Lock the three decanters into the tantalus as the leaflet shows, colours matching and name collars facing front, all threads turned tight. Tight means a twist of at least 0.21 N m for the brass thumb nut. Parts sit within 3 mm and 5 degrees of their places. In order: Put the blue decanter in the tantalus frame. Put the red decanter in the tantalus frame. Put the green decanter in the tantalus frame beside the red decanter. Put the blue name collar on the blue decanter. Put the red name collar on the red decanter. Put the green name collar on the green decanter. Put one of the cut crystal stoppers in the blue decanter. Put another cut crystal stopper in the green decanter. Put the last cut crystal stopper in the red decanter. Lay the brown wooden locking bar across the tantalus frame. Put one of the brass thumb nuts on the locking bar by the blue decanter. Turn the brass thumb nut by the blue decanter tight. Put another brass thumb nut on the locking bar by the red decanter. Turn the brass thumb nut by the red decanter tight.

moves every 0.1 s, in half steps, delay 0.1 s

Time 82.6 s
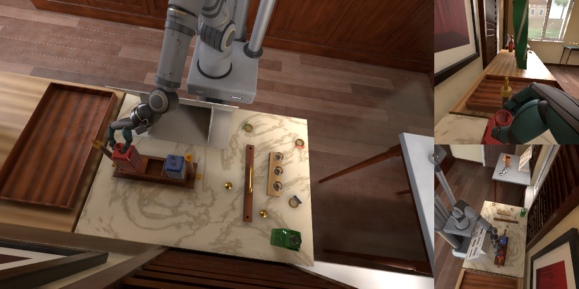C567 R437647308476575438407500537018t511521604i517551606m503554605e495566387

R492504504
R492504504
R494504502
R496506502
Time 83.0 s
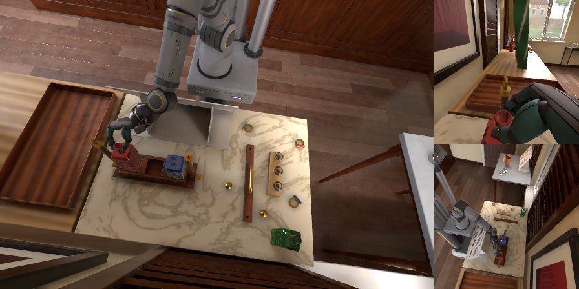C567 R435649309476575438407500536018t511521604i517551606m503554605e495567387

R498508502e490504497
R500508500
R500510500
R500510500
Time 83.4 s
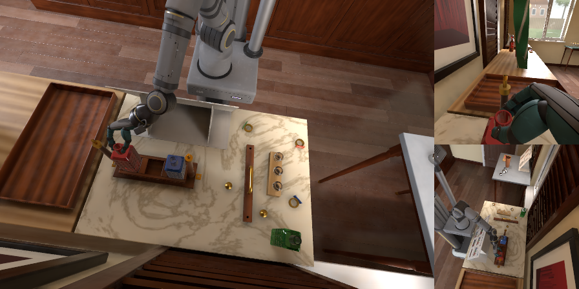C567 R435650309476575438407500536018t511521604i517551606m503554605e493567386

R500510498
R498510498
R498510498
R498510498
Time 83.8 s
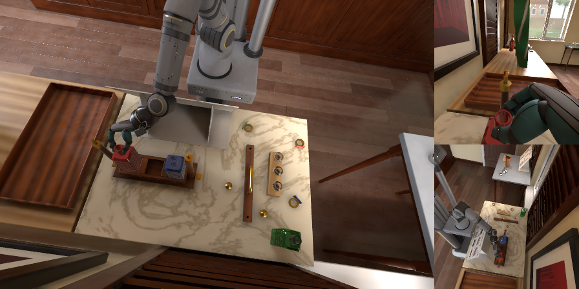C567 R435652308476575438407500536018t511521604i517551606m503554605e492568385

R500512498
R500512498
R500512498
R500510500t505521494i500484494
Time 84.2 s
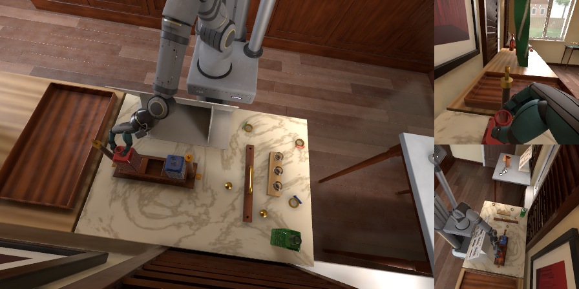C567 R435655308476575438407500536018t511521604i517551606m503554605e492569384

R500510500
R500510500
R500508500
hold
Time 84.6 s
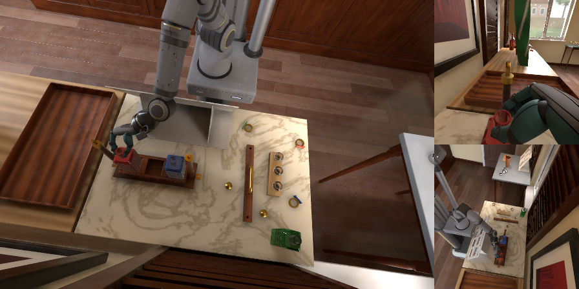C567 R435657308476575438407500536018t512521605i518550606m503554605e491570382

R500500502
R500500502
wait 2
R500502500t502511497i499492497m500497499
Rt499500500i500499500m500499500
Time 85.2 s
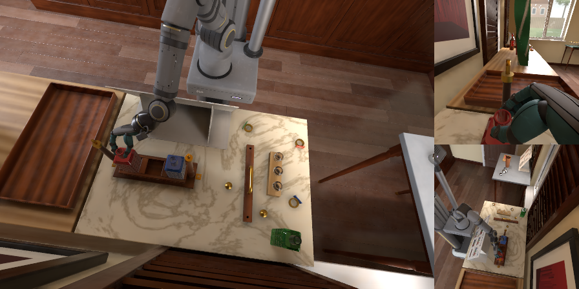C567 R435657308476575438407500536021t513519605i519552606m503554605e491570382

Rt500499500i500501500m500501500
Rt500499500i500501500m500502500
Rt500499500i500502500m500503500
Rt500498500i500502500m500503500
Rt500493500i500512499m500508500
R500500500t500489500i499517499m500513500
Rt500487500i499517499m500514500
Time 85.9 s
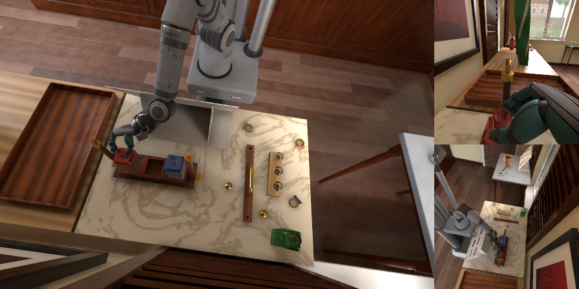C567 R435657308476575438407500536032t513515605i519559606m503561605e491570382

Rt500493500
hold
Ri500501500
hold
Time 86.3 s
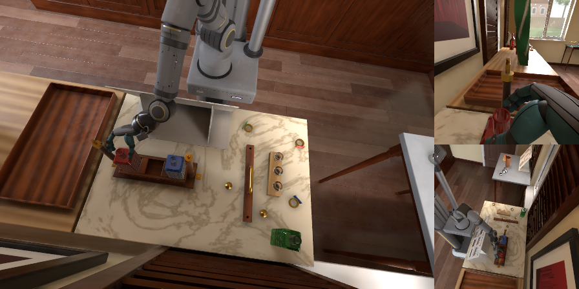C567 R435657308476575438407500536054t513506605i518573605m503573605e491570382

hold
R500492502m501500500
R502478508
R505458514500498500500
R507436518500496500500
R522422503498490500500
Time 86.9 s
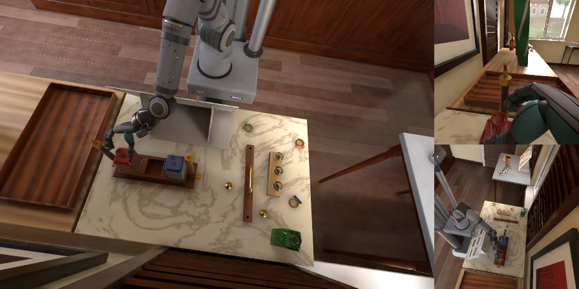C567 R436653309477574437406500535054t513506605i518573605m504573605e493567386

R547416471498484500500
R572428432498478500500
R593448401498472500500
R604470382496468502500
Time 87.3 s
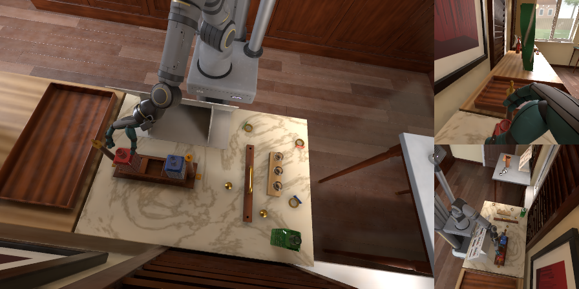C567 R447640300484574434403500524054t513506605i518573605m504573605e498565390

R609486372496464500500
R611492370494462500500
R613496372494460500500
R617498377494458500500
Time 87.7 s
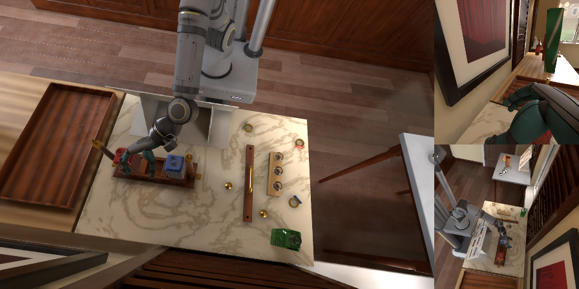C567 R464639280498572431400500504054t513506605i518573605m504573605e497568382

R624500385494458500500
R632502395494456498500
R641502404494456498500
R648500418494456498500
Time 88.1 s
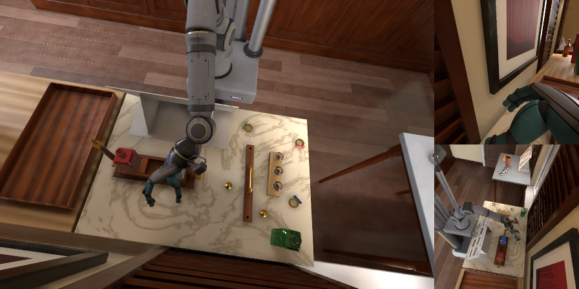C567 R485639263514570430402500481054t513506605i518573605m504573605e498573374

R654500431494456498500
R659500445494456498500
R664500461494456498500
R667500473494456496500
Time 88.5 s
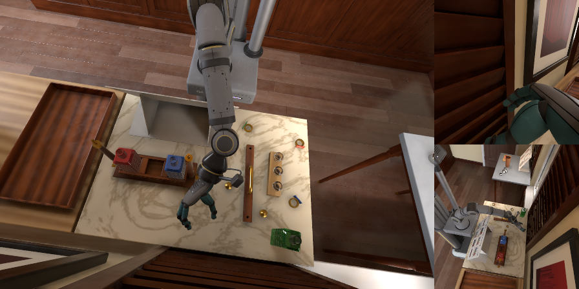C567 R511639254530568434409500459054t513506605i518573605m504573605e502577368

R669500485494458496500e525516481
R670502491496460496500
R668502497496462496500
R668508497496464496500
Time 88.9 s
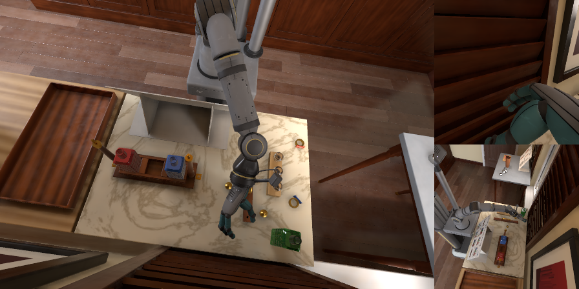C567 R535640253544566439418500442054t513506605i518573605m504573605e506580365

R668514497496466496500
R652532492498470498500
R623556485498474498500
R589568481498480498500
